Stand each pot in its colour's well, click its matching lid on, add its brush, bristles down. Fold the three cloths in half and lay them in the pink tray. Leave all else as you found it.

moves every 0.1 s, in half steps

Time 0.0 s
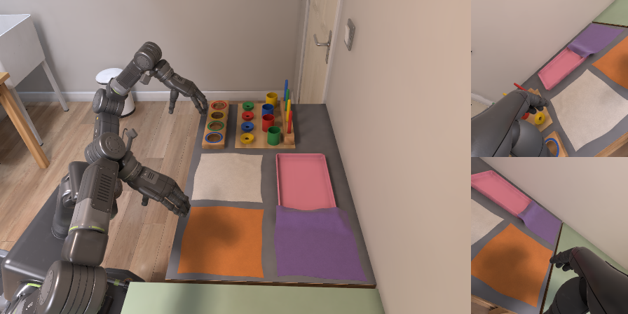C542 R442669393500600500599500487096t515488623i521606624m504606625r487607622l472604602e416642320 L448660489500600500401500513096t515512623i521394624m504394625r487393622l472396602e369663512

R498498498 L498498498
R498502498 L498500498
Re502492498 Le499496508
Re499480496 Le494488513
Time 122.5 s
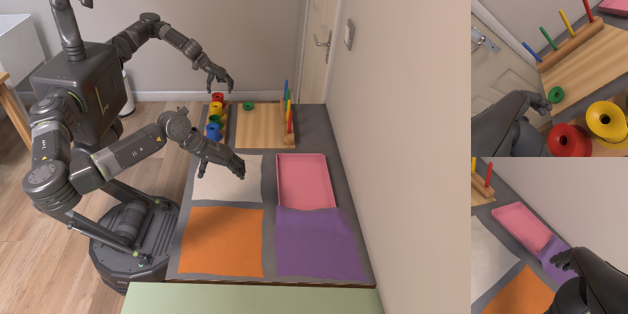C542 R479668421500600500599500512096t515488623i521606624m504606625r487607622l472604602e390630373 L471694583500600501400500496077t515499624i524407625m506407625r490460566l479461559e390637639

L581492497500502502500
L593502497500504502500
L595504497
L589510496500502498500
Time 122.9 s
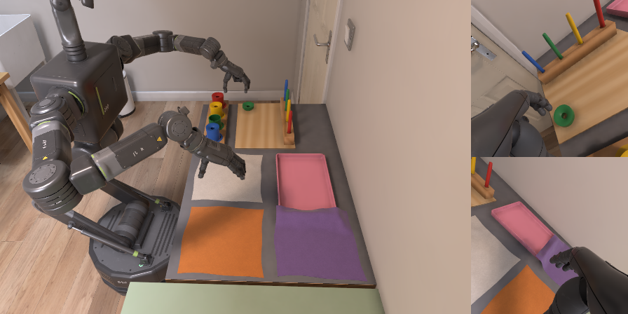C542 R479668422500600500599500512096t515488623i521606624m504606625r487607622l472604602e390630373 L491695582499600500400499498077t515499624i524407625m506407625r490460566l479461559e403654632

L579520495500502498500e554538461
L555538498
L531552498500500498500
L512552500
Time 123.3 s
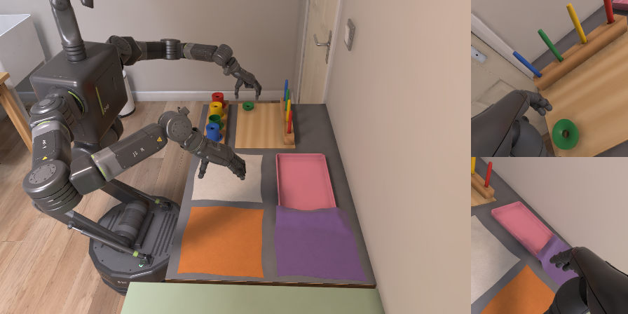C542 R479668421500600500599500512096t515488623i521606624m504606625r487607622l472604602e390629373 L502704582499600500400499499077t515499624i524407625m506407625r490460566l479461559e412661625

L506538499
L502520500
hold
hold
L498498500
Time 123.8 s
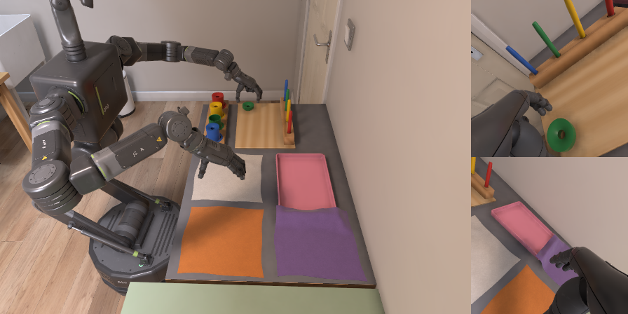C542 R479668421500600500599500512096t515488623i521606624m504606625r487607622l472604602e390629373 L502708582499600500400499499077t515499624i524407625m506407625r490460566l479461559e412664624

Lt500499500i500501500
L498504500m500501500
L498512500t500498500i500502500m500502500
L498520500t500496500i500502500
L500522502500502498500t500498500m500502500
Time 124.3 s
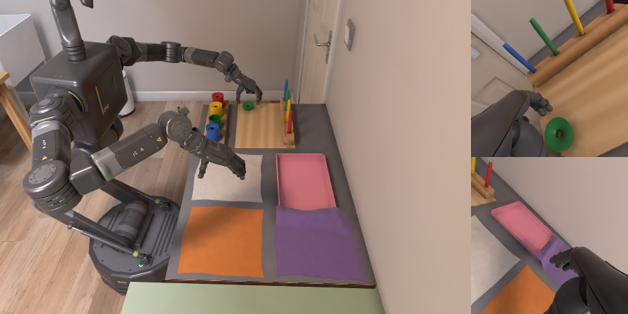C542 R479668421500600500599500512096t515488623i521606624m504606625r487607622l472604602e390629373 L502710582499600500400499499073t515497624i524409625m506409625r490460566l479461559e411665624

L500522502t500497500i500502500m500502500
L498516500t500501500i500501500m500501500
L498510500
Lt500501500
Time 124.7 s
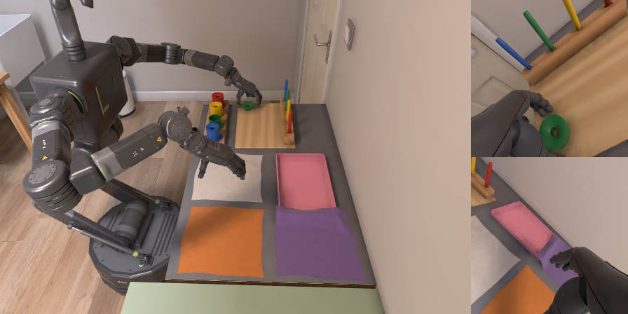C542 R479668422500600500599500512096t515488623i521606624m504606625r487607622l472604602e390629373 L503714582500600500400500500071t515496624i524410625m506410625r490460566l479461559e411666623

hold
hold
Lt500495500i500505500m500505500
hold
Lt500495500i500505500m500505500
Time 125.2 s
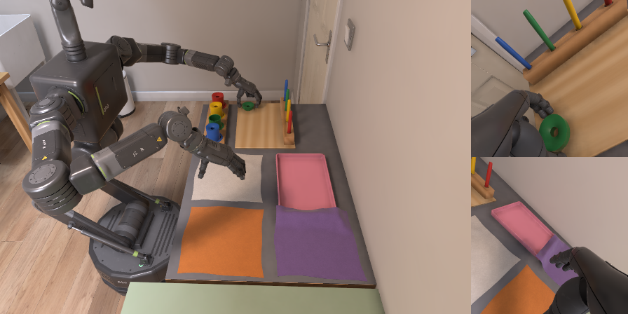C542 R479668421500600500599500512096t515488623i521606624m504606625r487607622l472604602e390629373 L503715582500600500400500500063t515492624i524415625m506414626r490460566l479461559e411666623

Lt500496500i500505500m500505500
Lt500496500i500505500m500505500
Lt500496500i500505500m500505500
Lt500496500i500505500m500505500
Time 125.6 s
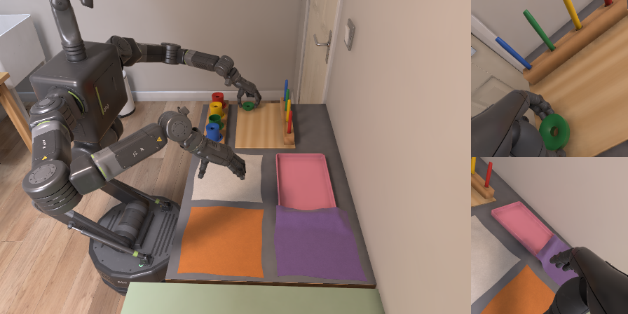C542 R479668421500600500599500512096t515488623i521606624m504606625r487607622l472604602e390629373 L503715582500600500400500500053t515488624i524420625m506420626r490460566l479461559e411666623

Lt500496500i500505500m500505500
Lt500501500i500499500m500505500
Lt500494500i500502500m500503499
Lt501481498i499508499m500507498r500500498l500500498
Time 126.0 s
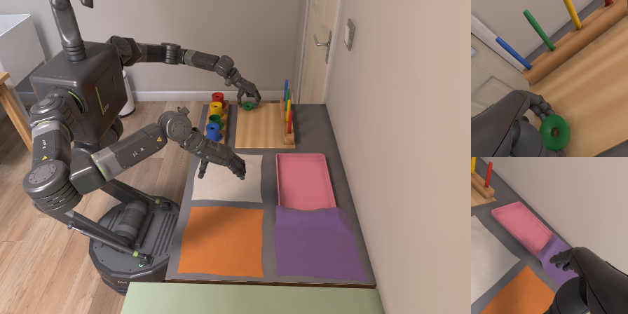C542 R479668421500600500599500512096t515488623i521606624m504606625r487607622l472604602e390629373 L503714582500600500400500500052t515489625i524421625m506423626r490460566l479461559e411666623

Lt502468494i499515498m500513496r500500497
Lt502466492i499516497m500515495r500500497l501500497
Lt502466491i498519496m500518494r500500497
Lm500518495r500500497l501499498
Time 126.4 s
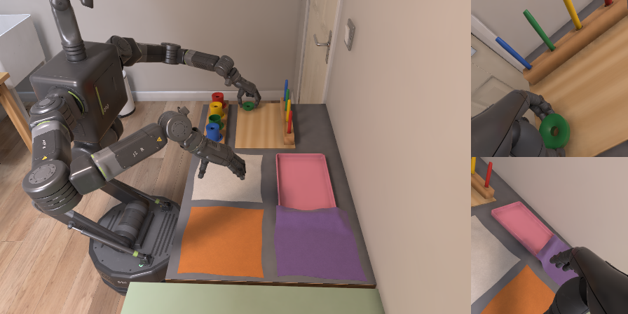C542 R479668421500600500599500512096t515488623i521606624m504606625r487607622l472604602e390629373 L503714582500600500400500500047t515485625i524422625m506423625r490460562l479461556e411666623

Lr500500497l500500498
Lr500500497l500500498
L498490500
L498476500r500499497l500499498
L496460497
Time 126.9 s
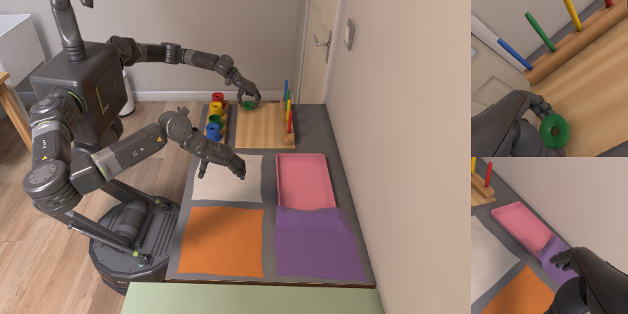C542 R479668421500600500599500512096t515488623i521606624m504606625r487607622l472604602e390629373 L503713582500600500400500500047t515486624i524422625m506424625r490460559l479460553e411665624

L494446497
L486438486r500499499l500499498
L468436467
L452438451
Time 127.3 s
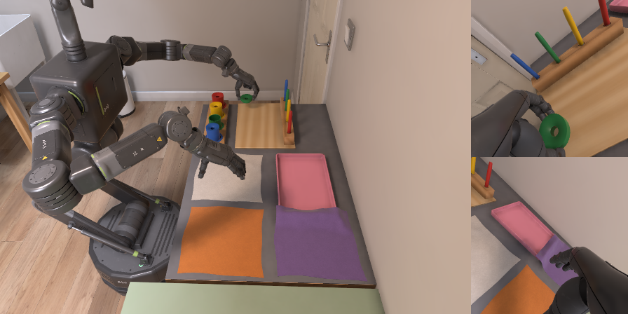C542 R479668422500600500599500512096t515488623i521606624m504606625r487607622l472604602e390629373 L500701578500600500400500500047t515486624i524422625m506424625r490459557l478459551e411662625

L445442444r499499499l500499500
L442454439
L439470433
L437484429500502502500
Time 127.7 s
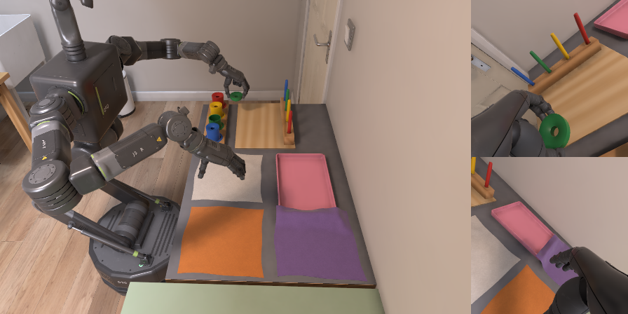C542 R479668421500600500599500512096t515488623i521606624m504606625r487607622l472604602e390629373 L487691566501600500400501500047t515486624i524423625m506424625r490458556l478458551e412661625

L438494427500504500500
L436498424500504500500e523518477
L436500426500504502500
L440504435
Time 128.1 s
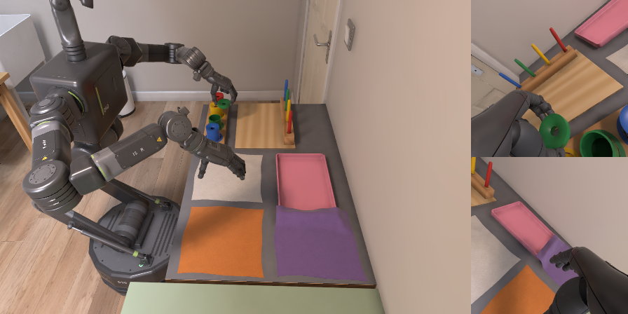C542 R479669421500600500599500512096t515488623i521606624m504606625r487607622l472604602e390630373 L476691552501600500400501502047t515486624i524423625m506424625r490458556l478458551e417665620

L451512449
L464520469500502500500
L476526486
L486522496
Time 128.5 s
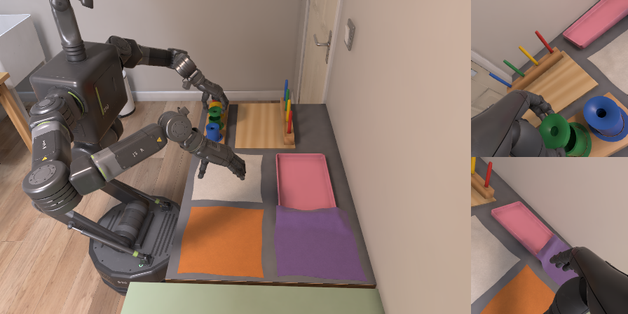C542 R479668421500600500599500512096t515488623i521606624m504606625r487607622l472604602e390630373 L467694542500600500400500504047t515486624i524423625m506424625r490458556l478458551e419670616

L492514501
L496506501
hold
hold
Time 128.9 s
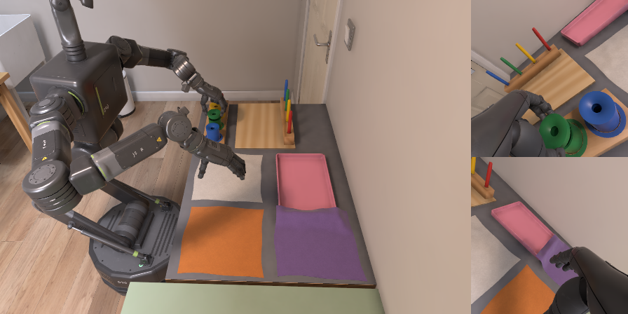C542 R479668421500600500599500512096t515488623i521606624m504606625r487607622l472604602e390630373 L465697542500600500400500504047t515486624i524423625m506424625r490458556l478458551e418671616

hold
L500500500
L500504500498500502500
L500506500
L500504502
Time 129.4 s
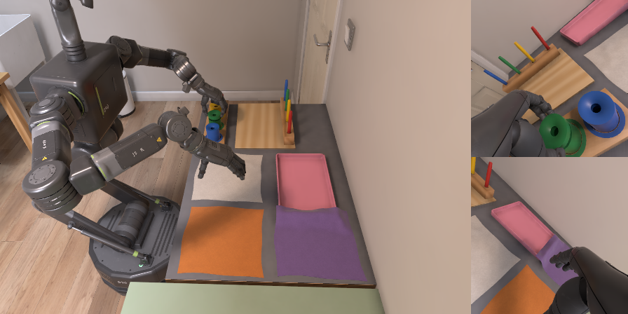C542 R479668421500600500599500512096t515488623i521606624m504606625r487607622l472604602e390630373 L466698542499600499400499504047t515486624i524423625m506424625r490458556l478458551e417671616

L498504502
L498504502
L498504500
L500502500
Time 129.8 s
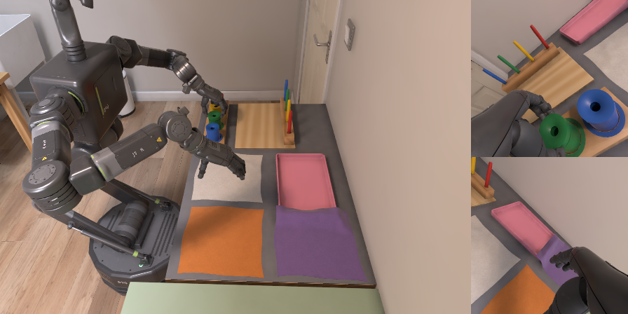C542 R479668421500600500599500512096t515488623i521606624m504606625r487607622l472604602e390630373 L465700542499600499400499504047t515486624i524423625m506424625r490458556l478458551e417672616

hold
L498500502
hold
hold
L500500500
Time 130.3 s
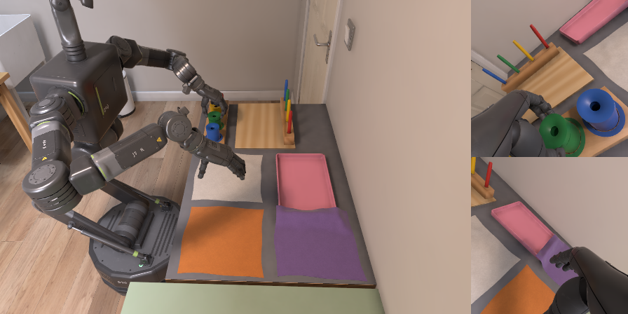C542 R479668421500600500599500512096t515488623i521606624m504606625r487607622l472604602e390630373 L465700542499600499400499504047t515486624i524423625m506424625r490458556l478458551e416672617

L500502500
L498504500
L498506500
L498506502
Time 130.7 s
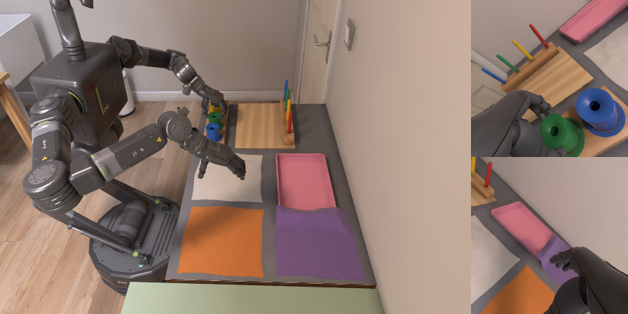C542 R479668421500600500599500512096t515488623i521606624m504606625r487607622l472604602e390630373 L466701542500600499400500504047t515486624i524423625m506424625r490458556l478458551e416672616

L498510502
L498512502
L498514502
L498514502
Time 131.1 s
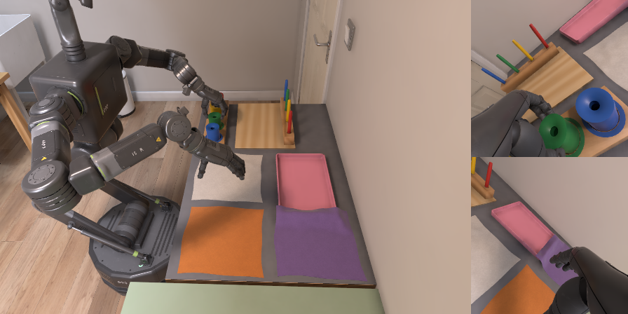C542 R479668421500600500599500512096t515488623i521606624m504606625r487607622l472604602e390630373 L466701542500600499400500504047t515486624i524423625m506424625r490458556l478458551e416672617

hold
hold
L498506502
L498498502
L498492500
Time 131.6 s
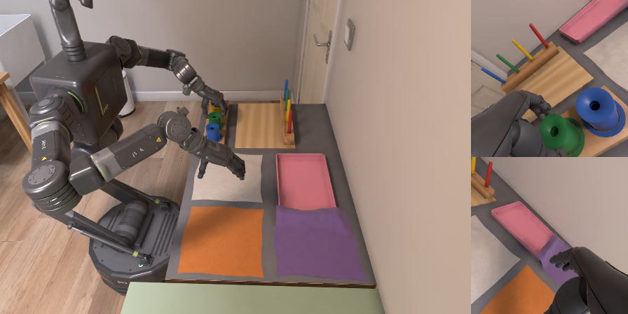C542 R479669421500600500599500512096t515488623i521606624m504606625r487607622l472604602e390630373 L466701542500600499400500504047t515486624i524423625m506424625r490458556l478458551e416672617

L498488500
L498486500
L498488502
hold
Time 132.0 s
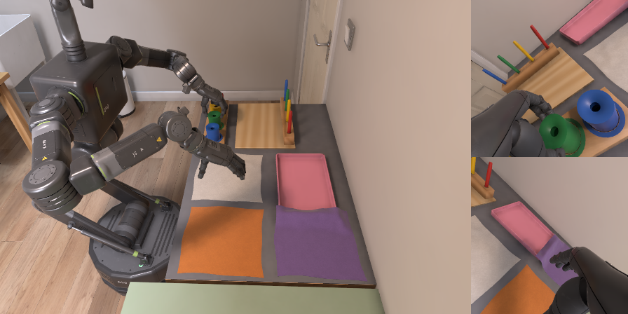C542 R479668421500600500599500512096t515488623i521606624m504606625r487607622l472604602e390630373 L465699542499600499400499504047t515486624i524423625m506424625r490458556l478458551e417672616

hold
hold
L498502500
L500508502
L500510502
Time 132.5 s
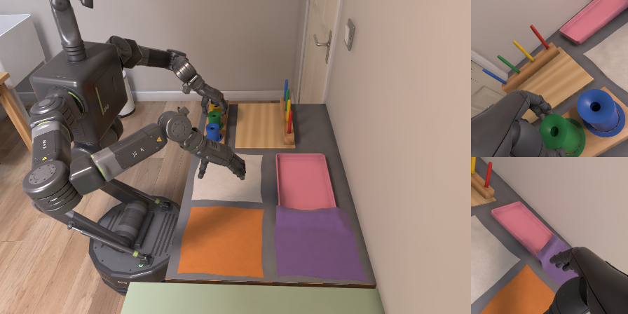C542 R479668421500600500599500512096t515488623i521606624m504606625r487607622l472604602e390630373 L466700542499600499400499504047t515486624i524423625m506424625r490458556l478458551e416672616

L498506502
L498502500
hold
hold
Lt502473495i499513498m500512497r500499500
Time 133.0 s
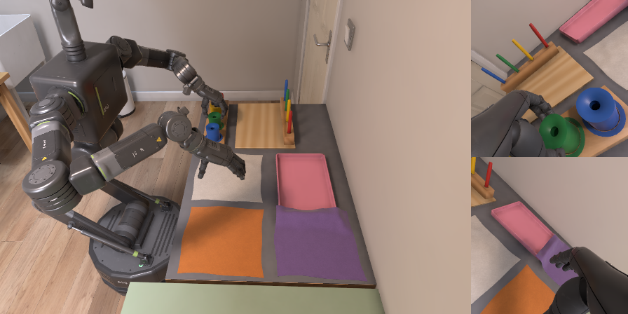C542 R479668421500600500599500512096t515488623i521606624m504606625r487607622l472604602e390630373 L466701542499600499400500504047t515486624i524423625m506424625r490458556l478458551e416672617

Lt501491499i500505499m500504499
Lt500501500i500499500m500499500r500501500
Lt500501500m500499500r500501500
Lt500501500i499498500m500498500
Lt500501500i500498500m500498500
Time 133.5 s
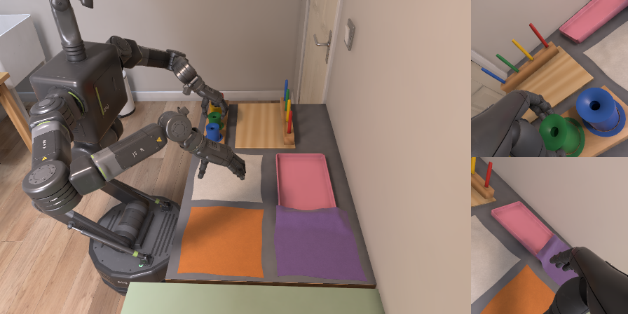C542 R479668421500600500599500512096t515488623i521606624m504606625r487607622l472604602e390630373 L466701542499600499400499504053t515489624i524421625m506422625r490458556l478458551e416672617

Lt500505500i500494500m500494500r500500501l500501501
Lt500509500i500490500m500490500r500502503l500500503
Lt500509500i500490500m500489500r500501506l500501504
Lt500505500i500494500r500501504l501502506
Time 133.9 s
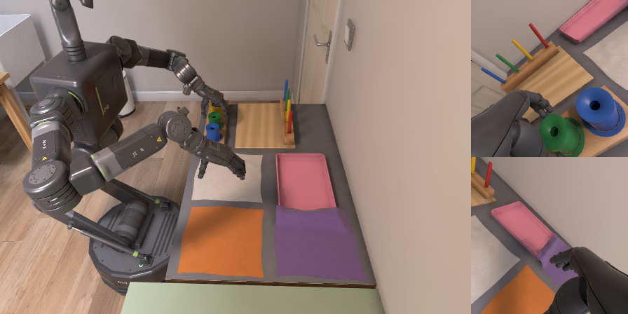C542 R479668421500600500599500512096t515488623i521606624m504606625r487607622l472604602e390630373 L466701542499600499400499504072t515498625i524410625m506411626r490460561l478459555e416672617

Lt500501500r500500503l501502504
Lr500500502l500500502
Lr500500502l500500502
Lr500500502
Lr500500502l501501502
Lr500500502
hold
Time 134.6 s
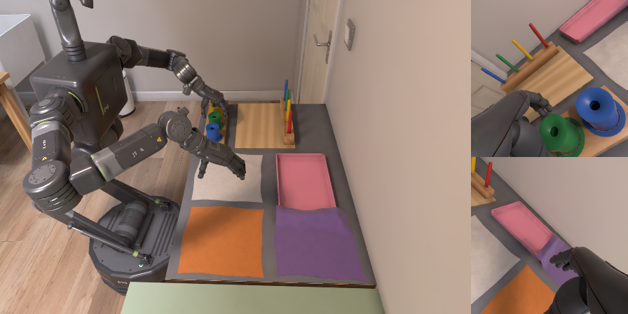C542 R479668421500600500599500512096t515488623i521606624m504606625r487607622l472604602e390630373 L466701542499600499400499504074t515498625i524409625m506409625r490460566l479461560e416672617

L498496500
L498484500
L500470500
L502456500
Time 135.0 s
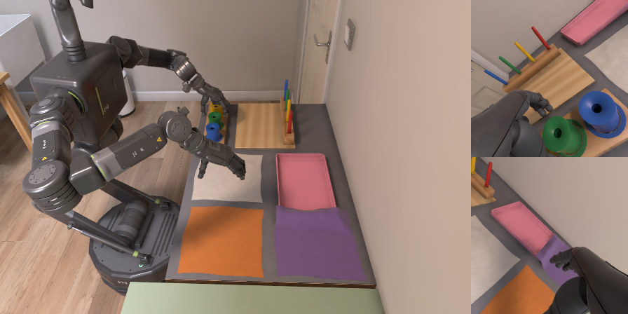C542 R479668421500600500599500512096t515488623i521606624m504606625r487607622l472604602e390630373 L466697542499600499400499504074t515498625i524409625m506409625r490460566l479461560e417671616

L508446497t500498500i500502500m500502500
L532446488500502500500t500496500l500500499e540482477
L560454478500504500500t500489500i500506500m500505499r500500498l500500498e549484466
L577462472500506500500t500497500i500503500m500503500r500500501l501500500
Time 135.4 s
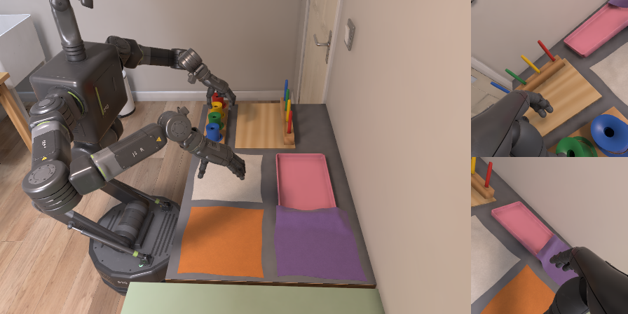C542 R479668421500600500599500512096t515488623i521606624m504606625r487607622l472604602e390630373 L475687539499600499400499506063t515491625i524413625m506413625r490460565l479461559e425668612

L583466471500506498500t500493500i500505500m500505500r500500499l501500500
L587466470500506498500t499500500i500502500m500502500r500500501l500500501
L587466470500504498500t500495500i500503500m500502500
L585466471500504498500t501486499i499508500m500507499r500499498l500500498
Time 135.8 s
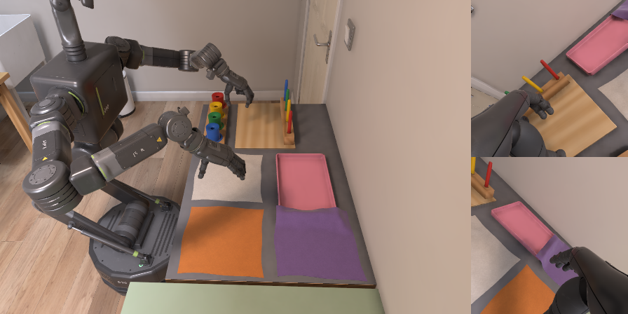C542 R479668421500600500599500512096t515488623i521606624m504606625r487607622l472604602e390630373 L494680532499600500400499510056t515487625i524417625m506416625r490460566l479461560e435665600

L585468471500506498500t500497500i500505500m500505500r500500501l501500500
L585468469500506498500t500499500i500502500m500501500r500500501
L585472471500504498500t499504500i500501500m500502501l500500501
L589480472i500501500
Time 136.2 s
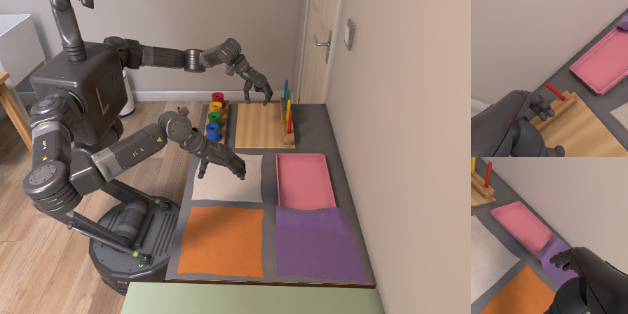C542 R479668421500600500599500512096t515488623i521606624m504606625r487607622l472604602e390630373 L512674526499600500401499513048t515484624i523422625m506420625r490460566l479461560e444660588

L590490474498502498500t499500500i500502500
L592496477t500497500e529466437
L590500478t501492499i500504500m500503499r500500497l500500498e525462435
L581504481t501500500i500501500m500501500r500500499l501500500
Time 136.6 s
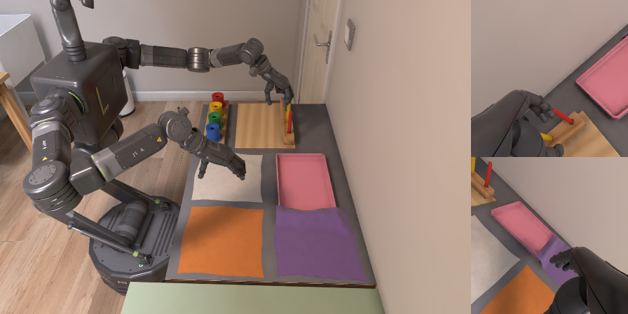C542 R479668421500600500599500512096t515488623i521606624m504606625r487607622l472604602e390630373 L530673521499600500401499514043t515481624i523424625m506423625r490460566l479461559e451652574

L567510485t500502500r500500501l500500501
L549512493l500500501
L535510497i500499500r500500501
L518506502
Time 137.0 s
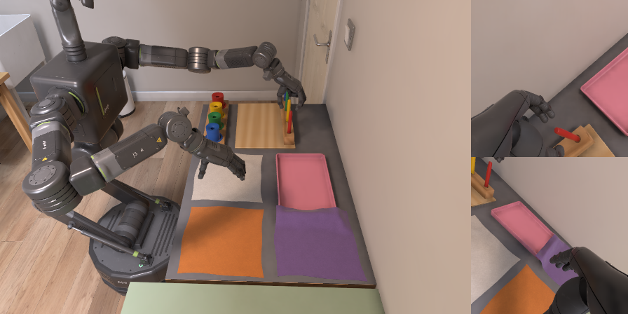C542 R479669421500600500599500512096t515488623i521606624m504606625r487607622l472604602e390630373 L542676518499600500401499514044t515483624i524424625m506423626r490460566l478461560e453647563

hold
hold
hold
hold
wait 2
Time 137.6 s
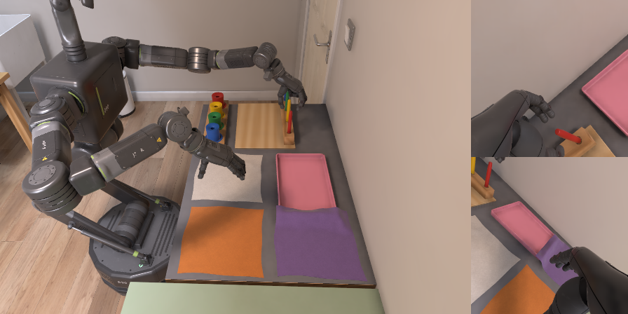C542 R479668421500600500599500512096t515488623i521606624m504606625r487607622l472604602e390630373 L542676518500600500401500514045t515483624i524423625m506423626r490460566l478461560e453647563

hold
L497498504
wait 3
L498512502t500497500i500501500m500502499
L498524502t500492499i500504500m500504499r500500498l500500498
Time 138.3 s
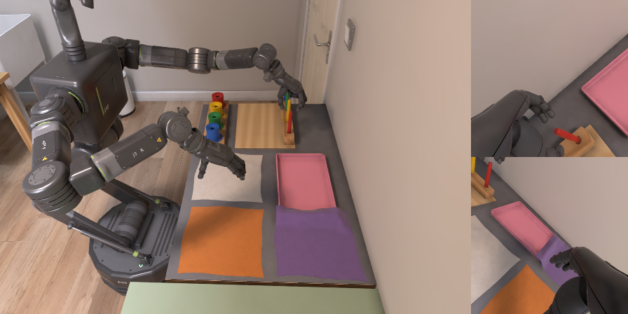C542 R479668421500600500599500512096t515488623i521606624m504606625r487607622l472604602e390630373 L542678518500600500401500514042t515481624i524424625m506424625r490460566l478461560e453648563

L497534504t500498500i500501500m500501500r500500499l501500500
L499534504t500493499i500504499m500504499r500500499l501500499
L498534502502500500500t500501500i500501500m500501500r500500501l500500501
L498528502t500498500i500502500m500502500
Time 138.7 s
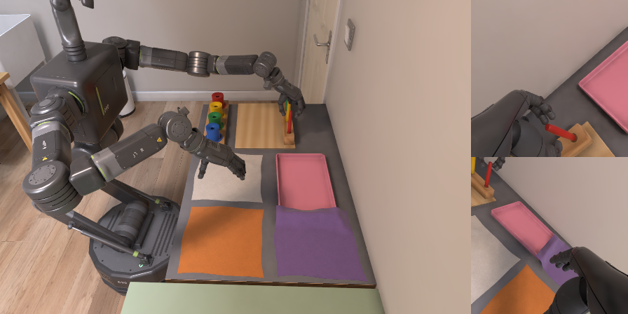C542 R479668421500600500599500512096t515488623i521606624m504606625r487607622l472604602e390630373 L542685519500600501401500514034t515477624i524427625m506427625r490460565l479461559e452651563

L498518502t500503501i500500501m500500501l500500501
hold
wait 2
Lt500497500i500504500m500503500
Lt500494500i500506500m500505500
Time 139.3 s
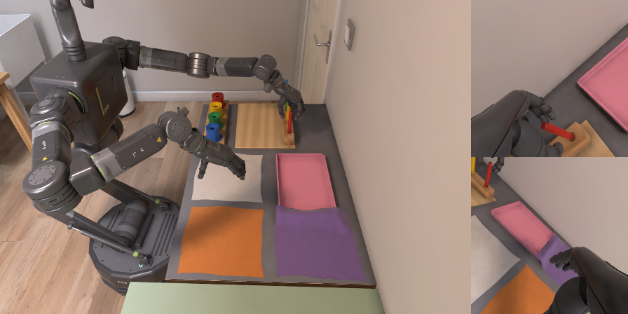C542 R479668421500600500599500512096t515488623i521606624m504606625r487607622l472604602e390630373 L542687519500600501401500514035t515478625i524428626m506428625r490460566l479461560e452653563

Li500507500m500505500
Lt500495500i500507500m500505500
Lt500495500i500507500m500505500
Li500507500m500505500
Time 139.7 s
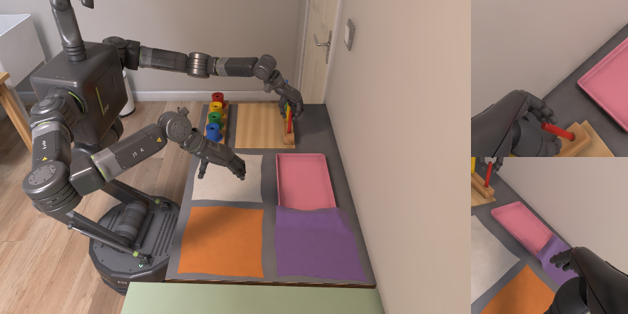C542 R479668421500600500599500512096t515488623i521606624m504606625r487607622l472604602e390630373 L542687519500600501401500514020t515471625i524437626m506435625r490460566l479461560e452653563

Lt500496500i500507500m500505500
Lt500495500i500507500m500505500
Lt500495500i500507499m500505500
Lt500495500i500506499m500505500
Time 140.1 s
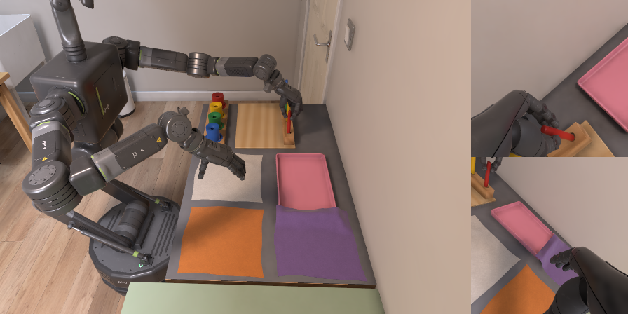C542 R479668421500600500599500512096t515488623i521606624m504606625r487607622l472604602e390630373 L542687519500600501401500514008t515467625i524445626m506441626r490460566l479461560e452653563

Lt500501500i500501500m500505500
Lt500494498i499503499m500502499
Lt501487496i498505498m500504497r500500497l500500498
Lt501485495i499506497l501500497
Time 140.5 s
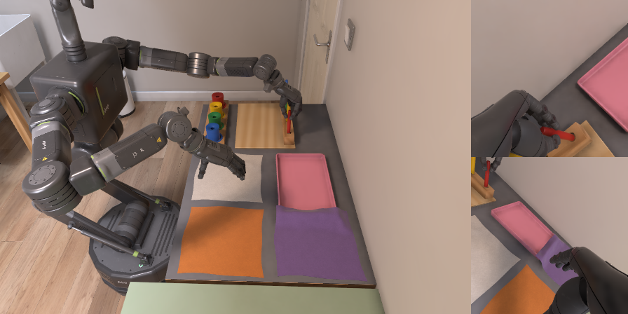C542 R479668421500600500599500512096t515488623i521606624m504606625r487607622l472604602e390630373 L542687519500600501401500514006t515466625i524448626m506442626r490460565l479461559e452653563

Li499506498m500506497r500500497
Li499506498m500507497r500500497l501499497
Lm500508496r500500497
Lr500500497l500500498
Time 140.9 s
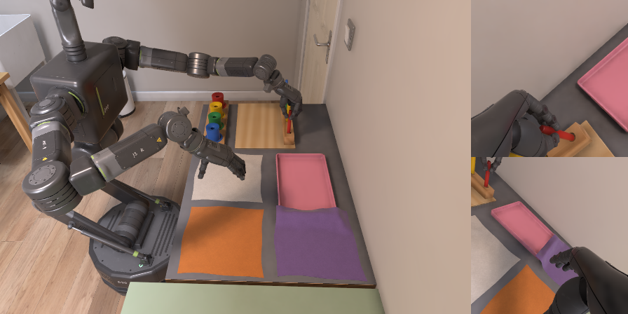C542 R479668421500600500599500512096t515488623i521606624m504606625r487607622l472604602e390630373 L542687519500600501401500514003t515464624i524449625m506442625r490460562l479460556e452653563

Lr500500497l500500498
L497496504
L497488504r500499498l500499498
L498478502
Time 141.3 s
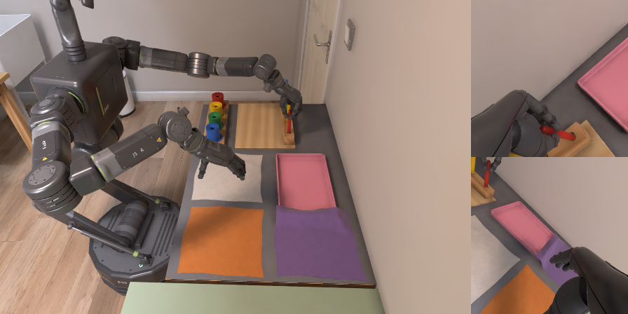C542 R479669421500600500599500512096t515488623i521606624m504606625r487607622l472604602e390630373 L542687519500600501401500514003t515464624i524449625m507442625r490460558l479460553e452652563

L498466502
L498458502r499499499l500499499
L498454502
L498454502
